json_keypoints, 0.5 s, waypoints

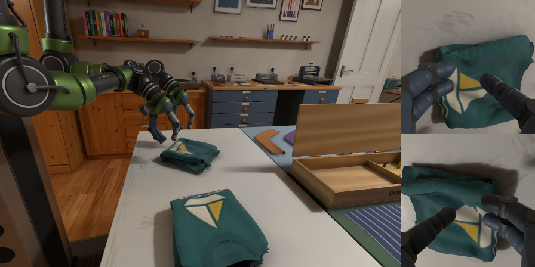R 371 -23 92, 20 -16 -97, -78 58 -26, 28, tips 0 -22 145, 12 22 147, -12 23 147. L 452 76 92, 19 -18 -97, 69 -68 26, 27, tips 0 22 145, 12 -22 147, -12 -22 147. Base. Camera 283 -655 362, 29 88 -37, 95 -30 3
{"right": {"points": [346.7, -4.5, 208.3, 389.5, -37.1, 98.4, 352.5, -9.7, 86.2], "thumb": [0.0, -22.2, 145.3], "index": [11.5, 22.2, 146.7], "middle": [-11.5, 23.0, 146.6]}, "left": {"points": [429.0, 97.0, 208.2, 467.8, 59.9, 98.3, 435.3, 91.7, 86.1], "thumb": [0.0, 21.7, 145.5], "index": [11.5, -22.4, 146.7], "middle": [-11.5, -22.4, 146.8]}, "base": [0.0, 0.0, 0.000]}

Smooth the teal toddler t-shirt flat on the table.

{"right": {"points": [328.1, 13.2, 177.7, 377.4, -25.0, 74.1, 355.9, -8.7, 62.1], "thumb": [0.0, -12.6, 145.3], "index": [11.5, 12.7, 146.8], "middle": [-11.5, 13.7, 146.7]}, "left": {"points": [407.7, 113.2, 177.2, 453.6, 71.2, 73.6, 434.5, 88.9, 61.9], "thumb": [0.0, 12.3, 145.5], "index": [11.5, -13.1, 146.7], "middle": [-11.5, -11.3, 146.9]}}
